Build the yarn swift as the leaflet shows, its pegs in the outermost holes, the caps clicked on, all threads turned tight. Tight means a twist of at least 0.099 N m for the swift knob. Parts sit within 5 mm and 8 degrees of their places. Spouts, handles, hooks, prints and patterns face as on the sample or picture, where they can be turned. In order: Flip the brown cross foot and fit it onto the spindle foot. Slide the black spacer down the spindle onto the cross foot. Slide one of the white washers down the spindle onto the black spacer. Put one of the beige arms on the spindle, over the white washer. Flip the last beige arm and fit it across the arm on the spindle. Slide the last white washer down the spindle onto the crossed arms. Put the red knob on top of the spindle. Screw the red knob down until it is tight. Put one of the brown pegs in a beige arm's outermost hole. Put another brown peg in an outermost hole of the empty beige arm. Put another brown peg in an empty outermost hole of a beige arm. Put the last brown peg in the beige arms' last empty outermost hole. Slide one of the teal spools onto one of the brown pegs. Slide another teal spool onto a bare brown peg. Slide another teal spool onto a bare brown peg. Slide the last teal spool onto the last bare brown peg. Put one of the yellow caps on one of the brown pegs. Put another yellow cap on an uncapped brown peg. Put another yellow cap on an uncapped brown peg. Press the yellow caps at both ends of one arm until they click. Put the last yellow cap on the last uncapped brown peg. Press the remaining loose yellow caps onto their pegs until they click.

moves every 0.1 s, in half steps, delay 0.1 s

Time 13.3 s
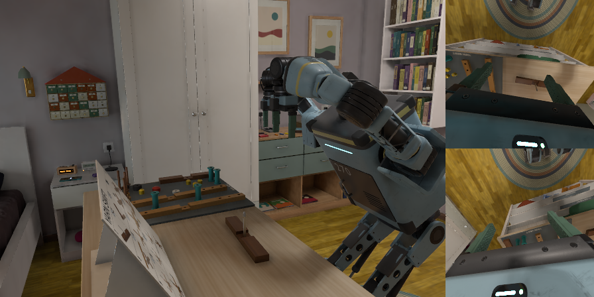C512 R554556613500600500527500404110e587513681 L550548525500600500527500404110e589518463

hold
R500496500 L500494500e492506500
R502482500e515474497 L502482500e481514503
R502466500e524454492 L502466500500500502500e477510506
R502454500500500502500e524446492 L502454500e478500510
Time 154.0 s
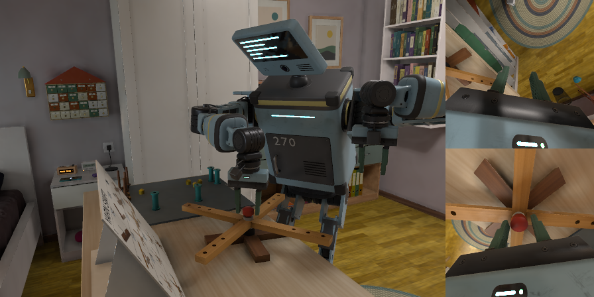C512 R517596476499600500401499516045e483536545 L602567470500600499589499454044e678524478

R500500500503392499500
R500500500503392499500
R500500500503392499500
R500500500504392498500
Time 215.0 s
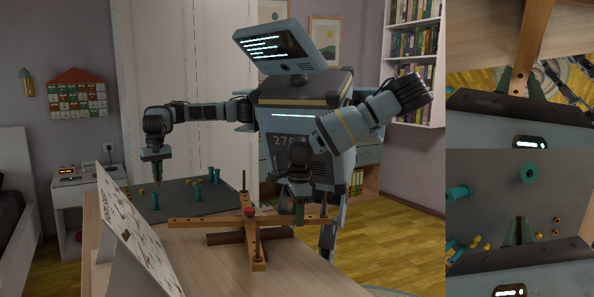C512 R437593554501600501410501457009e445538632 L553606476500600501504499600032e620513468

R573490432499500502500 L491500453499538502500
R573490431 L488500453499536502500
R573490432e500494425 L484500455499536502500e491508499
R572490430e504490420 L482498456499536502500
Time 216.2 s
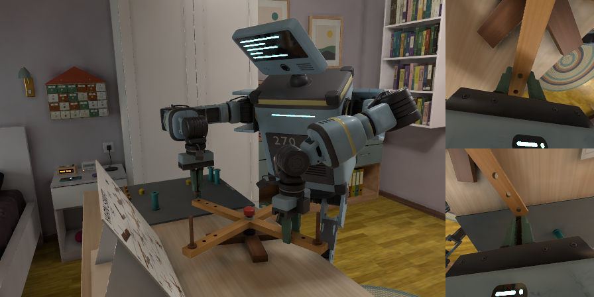C512 R477592517501600501410501457009e448539589 L542606452501600499570500571032e613523467

hold
hold
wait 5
L500498500502498501514
hold
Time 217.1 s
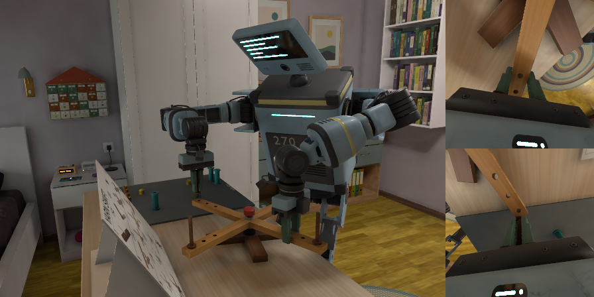C512 R477592517501600501410501457009e448539589 L542606452501600500570500571032e613523467

hold
L500500500
L500486500
L500462500
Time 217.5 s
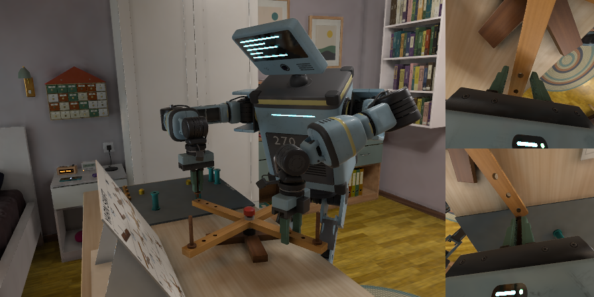C512 R477592517501600501410501457009e448539589 L542606452500600500569499572046e613523467

L502432501
L502410501e512450508
L504402498500502500500
L511404491
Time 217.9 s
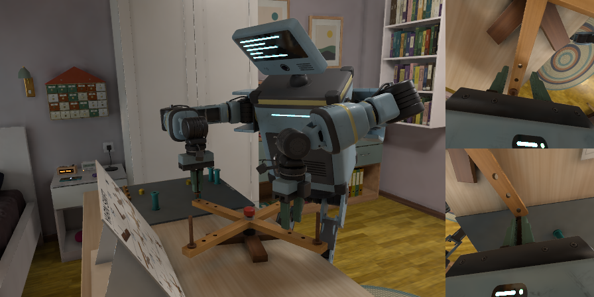C512 R477592517501600501410501457009e448539589 L543593451500600500569500572046e615516468

L529428471
R502500501 L555468448
L561498442502500501500
L550506452
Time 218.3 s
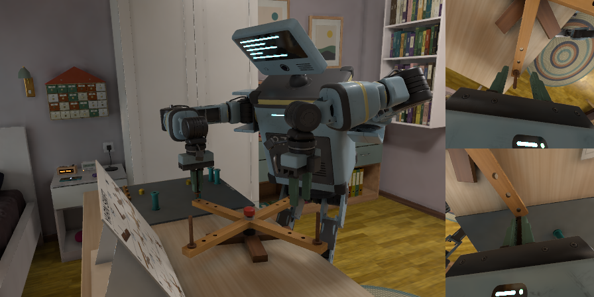C512 R477592518501600500410501457009e448539589 L549578445500600500570500571046e622510468

L530504470
hold
L501500498
hold
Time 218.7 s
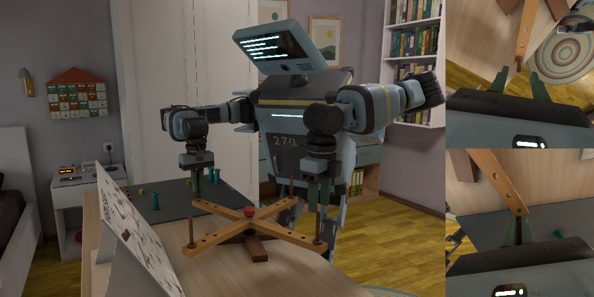C512 R477592518501600501410501457009e448539589 L556579438499600501570500571046e628512467

hold
hold
L500500500499500502460
L500500500499500502460
L500498500500500500462
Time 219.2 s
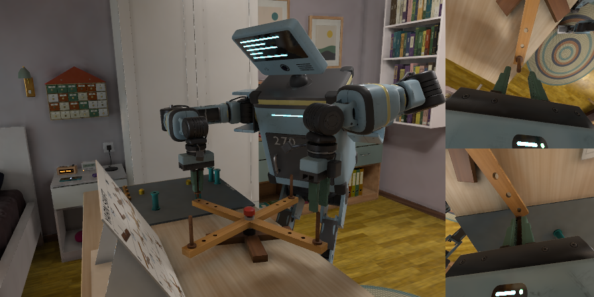C512 R477592518501600501410501457009e448539589 L556579438499600500570500571030e628512467

Le496494502
hold
hold
R503500492499500502500 L501504498
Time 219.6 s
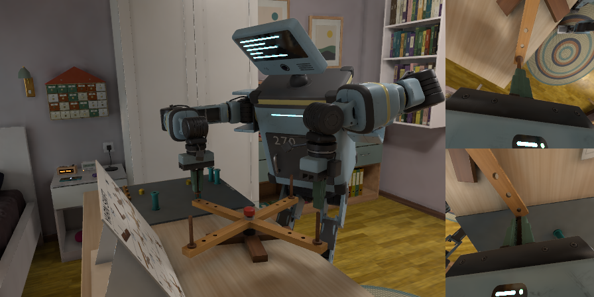C512 R477592518501600501410501457009e448539589 L556578438499600501570500571000e627511467

R507502478496500502500 L499510497
R509504477496500502500 L499512494
R505508489 L499508497
R501508498 L500504500
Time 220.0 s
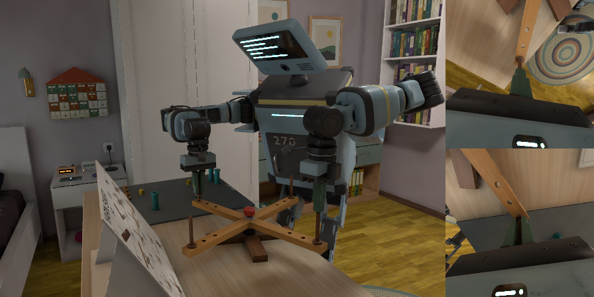C512 R478593514500600499410499457009e449539586 L556580438499600501570500571000e627512467

R499510504 L499504502
R498510503
R500512500 L500502500
R499514497 L500504500
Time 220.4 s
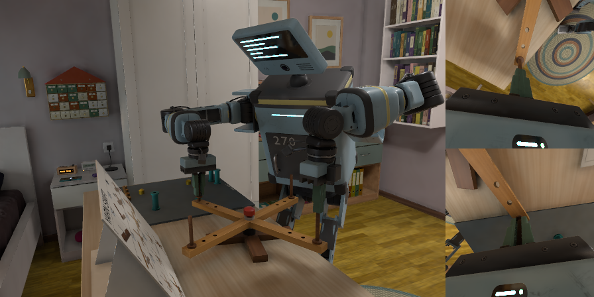C512 R478595515499600498410499457009e449540587 L556581438499600501570500571000e627513467

R500518500 L501510498
R500522500 L501516498
R498528499 L501520498
R498526499
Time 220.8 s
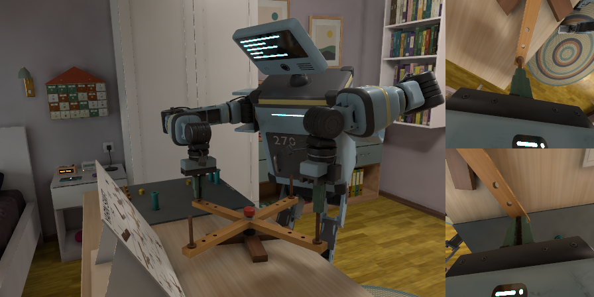C512 R478597514499600498410498457009e449541587 L556581438499600500570501571000e627513467

L499518497
R500516500
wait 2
R498522499 L501522498
R498530499 L501526498
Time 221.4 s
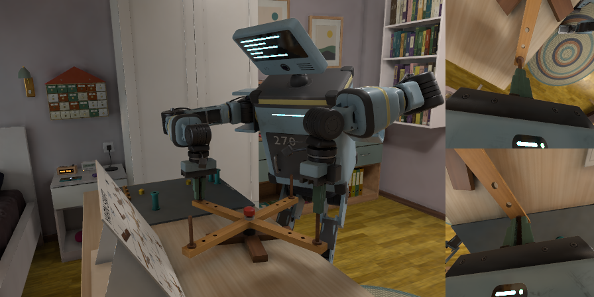C512 R478598515499600498410499457009e449542586 L556581438499600500570501571000e627513467

R498538499e500508500 L501532498
R498542499 L499538497
R498542499
R498540499
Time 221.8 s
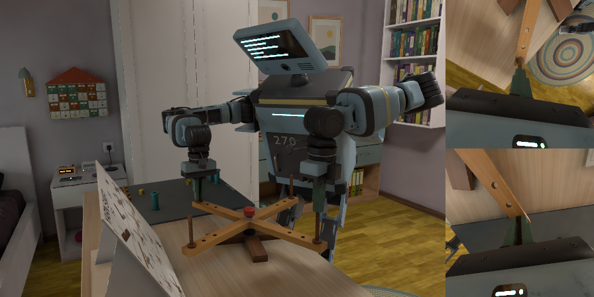C512 R478599515499600498410498457009e449542586 L556580438498600499570502571000e627513467

R498530499 L501536496
R498520499 L502528497
R498510499 L502516497
R498502499 L501504498
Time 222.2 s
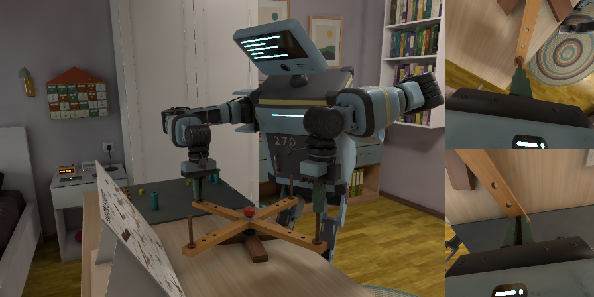C512 R478598515499600498410499457009e449542586 L556581438498600500570501571000e627513467

R498500499 L501502498
hold
hold
hold
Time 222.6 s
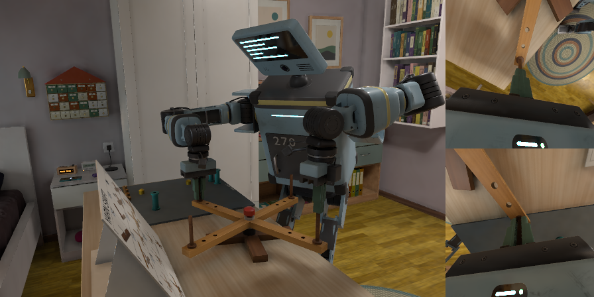C512 R478598514499600499410499457009e449541586 L556581438499600501570500571000e627513467

hold
hold
R500504500
L500504500
hold
hold
R500504500500500500513
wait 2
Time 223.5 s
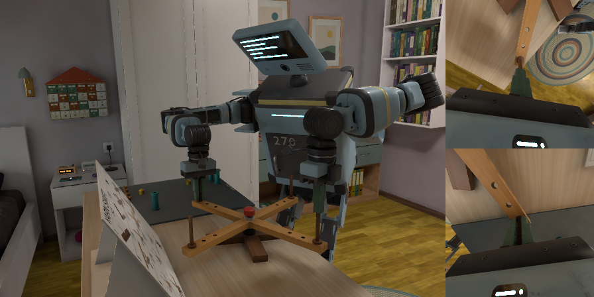C512 R478598514499600498410499457014e449541587 L556581438499600501570500571000e627513467

hold
R500486500 L500492500
R500460500 L500476500
R501432498 L500456500e499472509
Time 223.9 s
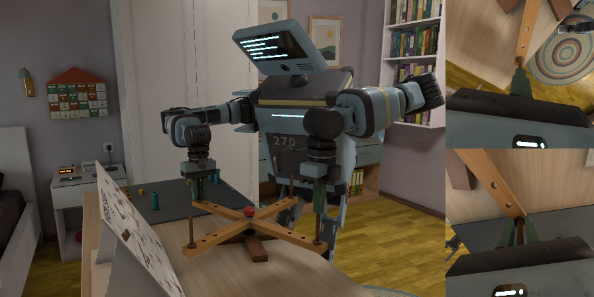C512 R478597514499600498410499457022e449541587 L556581438499600501570500571000e627513467

R500410500 L500442500e498468511
R500398500 L499444502
R500398500 L499460502
R499408497 L500474500
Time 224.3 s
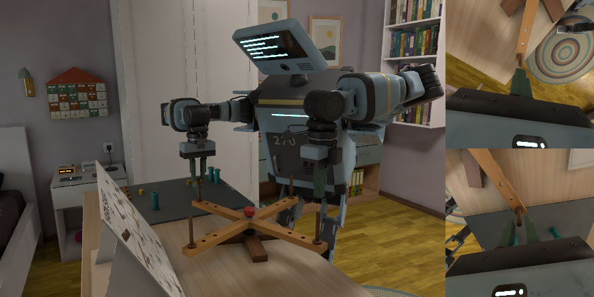C512 R478579514499600498410499457022e449533586 L556570438499600501570500571000e627508468

R501434498
R500460500 L500500500
R500484500
hold
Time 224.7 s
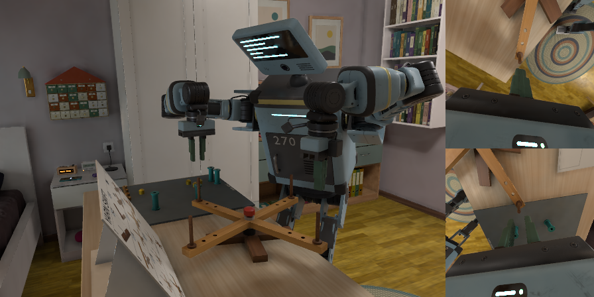C512 R478564514500600498410499456022e450526585 L556566438499600501570500572000e627506469

hold
B500502497
B500507488
B499513476
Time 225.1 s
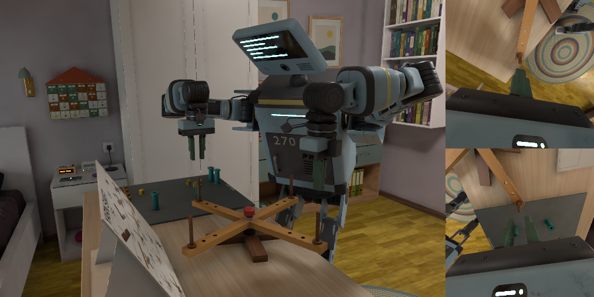C512 R478563515500600498410499457022e451526585 L555566438499600501570500571000e627506469

B499520463
B499526453
B500531446
R501500498 B500533441
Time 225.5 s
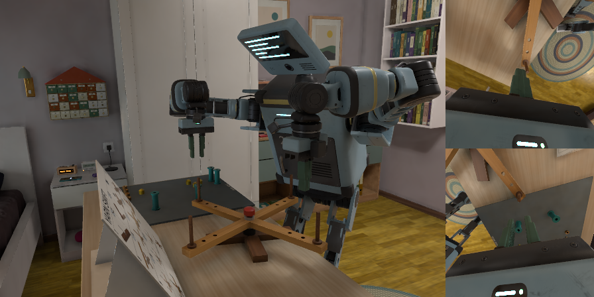C512 R477563523499600498405499468022e457526595 L545566438499600501578500562000e621506461

B500534440
B499533441
B499530445
B500526453
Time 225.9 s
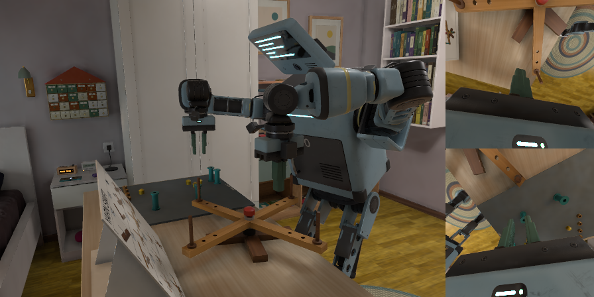C512 R479563535499600499401499485022e471526609 L530566439500600501588500547000e609506449

B500521463
B500514474
B499507486
hold
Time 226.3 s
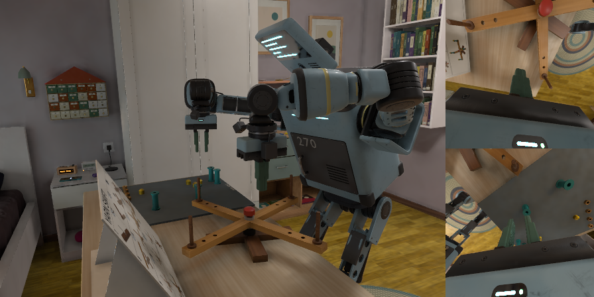C512 R480563542499600499400499496022e482526618 L521567441500600501593500538000e599506442

hold
hold
hold
hold
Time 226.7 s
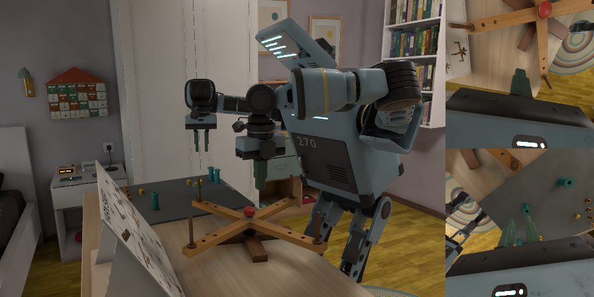C512 R480563543499600499400499496022e483526619 L521566442500600501593500538000e599506442

hold
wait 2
E503499
E519496
E542491
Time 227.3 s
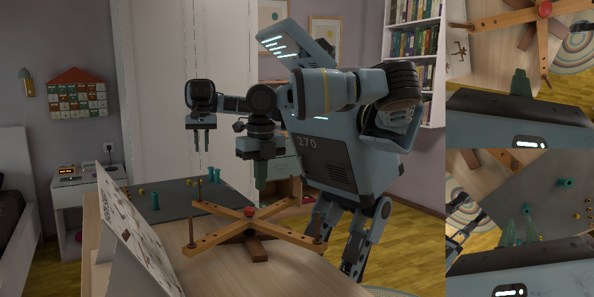C512 R480563543499600499400499496022e483526618 L521566442500600501593500538000e599506442

E557488
E551489
hold
hold
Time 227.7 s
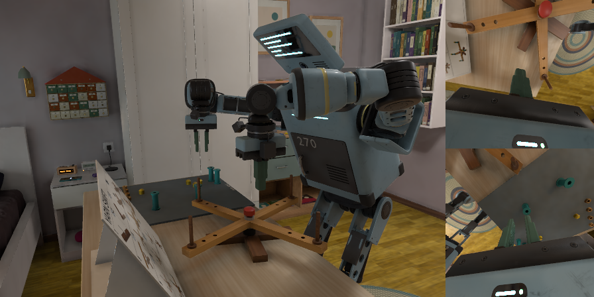C512 R480563543499600499400499496022e483526618 L521566442500600501593500538000e599506442

hold
hold
hold
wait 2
R496516509500498500530 L513514506500494500540
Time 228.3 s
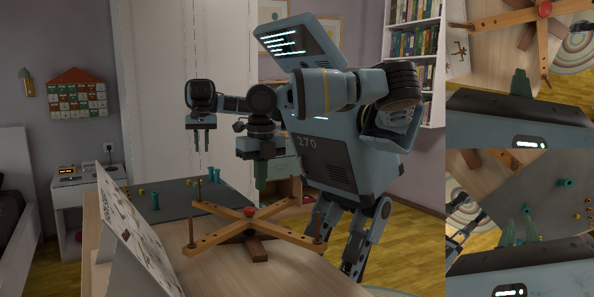C512 R480563543499600499400499496022e483526618 L521566442500600501593500538000e599506442

R490536517 L527532513500486500540
R486556526501496498500 L543548518500478500540
R483568532501494498500 L552556522498472499532
R480574533503494499500 L557562524498470499500
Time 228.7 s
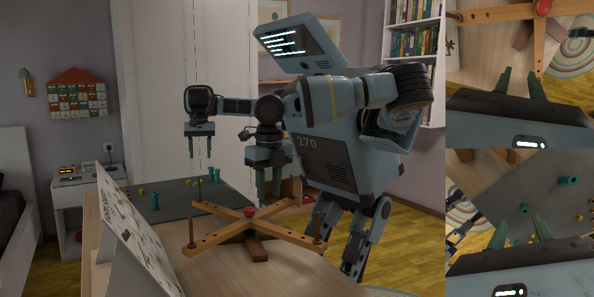C512 R478572547500600499400500494052e482530622 L528574445499600501587500549042e603507439

R485570528503494499500 L558564527501468498500
R490556517 L553564524501468498500e531512486
R494540508500498500500 L546564519500472500500e523514489
R498520504 L532554513500482500500e515514492
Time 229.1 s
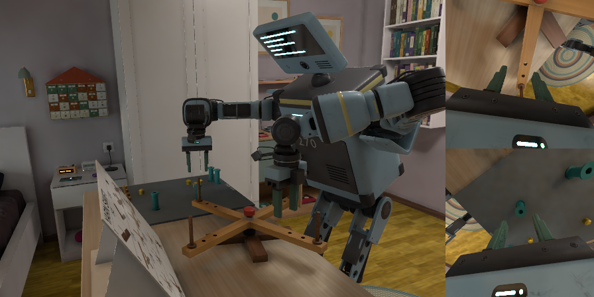C512 R475586552500600500400500490052e483537628 L539588450500600500574500567052e612510435

L516540508501492498500e509522491
L505520503
L500506500500498500500
hold
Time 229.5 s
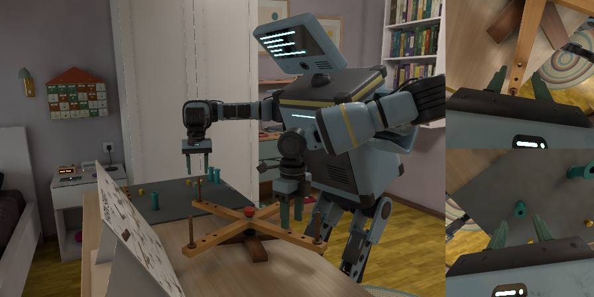C512 R474587552500600500401500490052e483538629 L543595451500600500570500572052e614514434

hold
L500500500
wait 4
R500498500 L500498500
hold
hold
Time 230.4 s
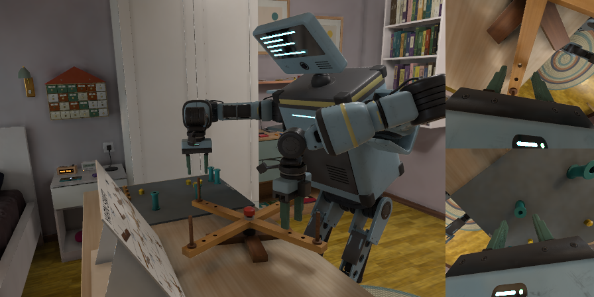C512 R474587552500600500401500490052e483538629 L543595451500600500569500572052e614514434

hold
R498522499 L500526500500502500500
R496544498 L498552499
R498558499 L498558499
R498556499e502518501 L498542499
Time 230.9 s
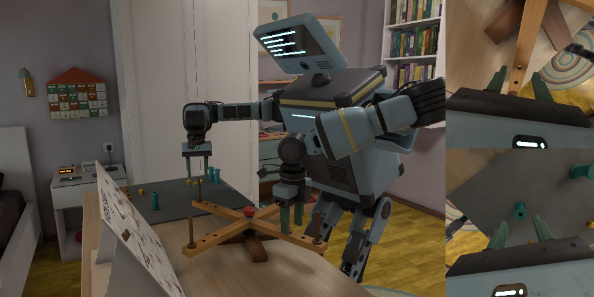C512 R474592552500600500401500490052e483540628 L543600452500600500570500572052e612517433

R500546500 L500522500e499516497
R500530500 L500508500
R502518501
hold
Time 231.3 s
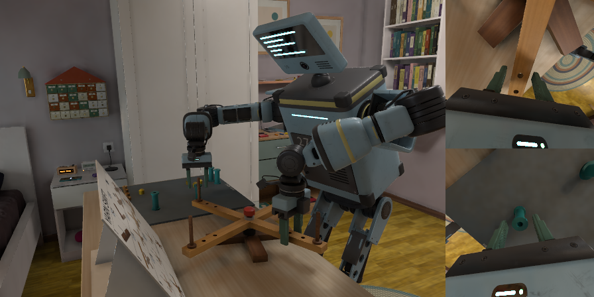C512 R474602552500600500400500490052e483544628 L543606451500600500570500572052e611520433

hold
hold
R500498500500500500471 L500500500500500500471
hold
hold
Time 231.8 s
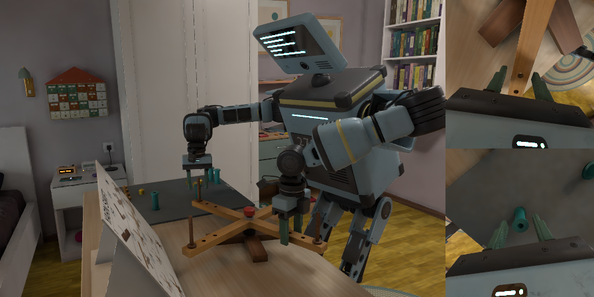C512 R474602552500600500400500490049e483544628 L542606451500600500570500572052e611520433

hold
hold
hold
R502490492
R501474478500500500490
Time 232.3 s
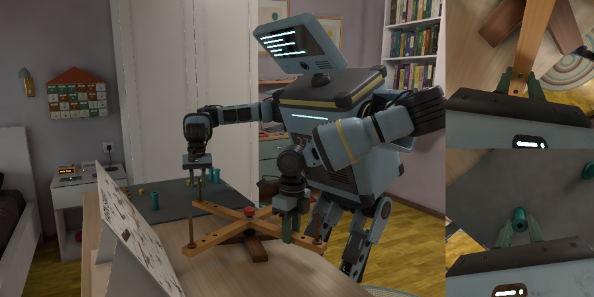C512 R474602552500600500400500490030e483544628 L542606451500600500570500572032e611520433

R502454463
R506436450
R506424441
R506424441
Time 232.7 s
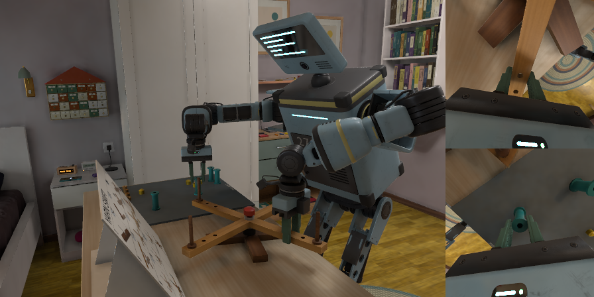C512 R475591543500600500401500490030e482540621 L542606451500600500570500572032e611520433

R506424441
R506424441
R506424441e511454439
R506426441
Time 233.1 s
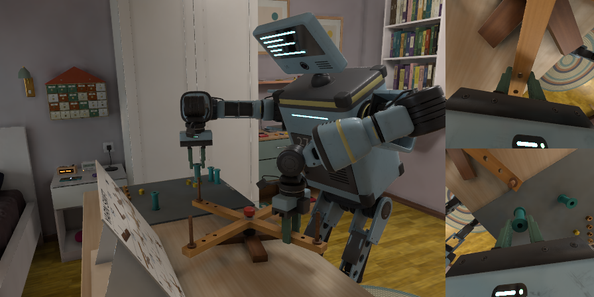C512 R476574530500600500401500490030e483533608 L542606451500600500570500572032e611520433

R505444447499500502500 L501500498
R504480462
R501498478
R500502491
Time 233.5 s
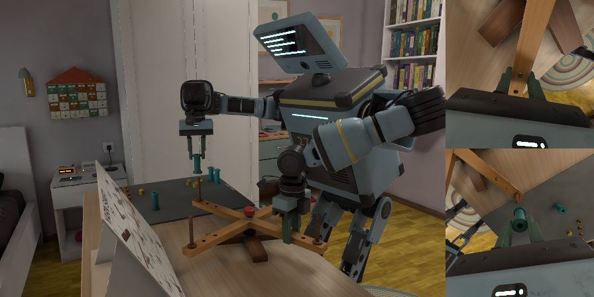C512 R477565520500600500401500490030e485525596 L543606451500600500570500572032e611520433

hold
hold
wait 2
R504504486
R506504472
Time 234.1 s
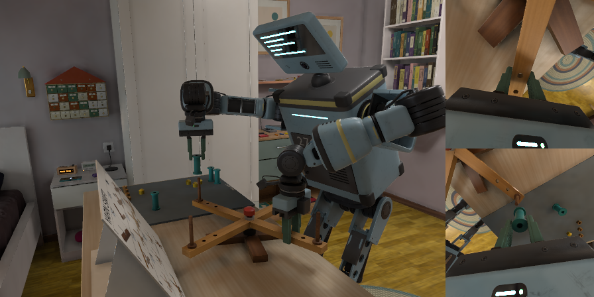C512 R477565520500600500401500490030e486525595 L543606451500600500570500572032e611520433

R506504472
R504502482
R503504493
R500508500 L500500500500500500500
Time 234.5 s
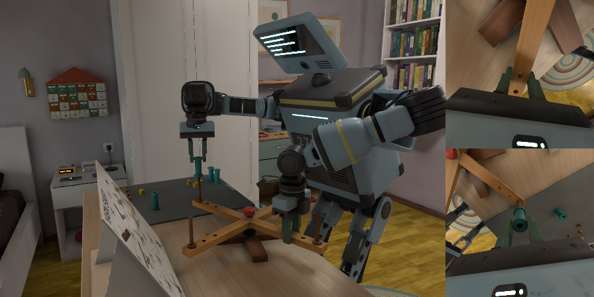C512 R479566515500600500401500490030e487526590 L543606451500600500570500571032e611520433

R499510502
R501510503
R502510501
R500510500
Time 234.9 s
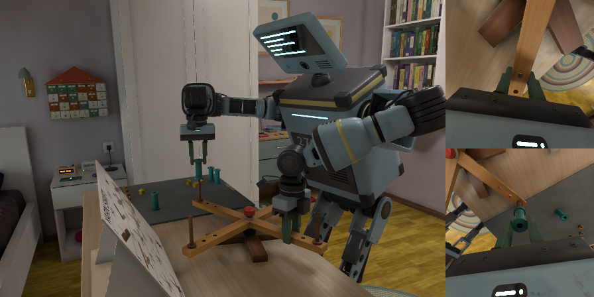C512 R479568515500600500401500490030e487527590 L542606451500600500570500571032e611520433

hold
R500502500
hold
hold
R500512500
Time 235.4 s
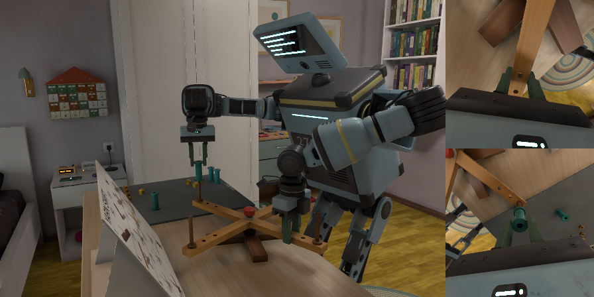C512 R479569515500600500401500490030e487527590 L542606451500600500570500571032e611520433

R500526500
R500532500
R501532498
R501532498
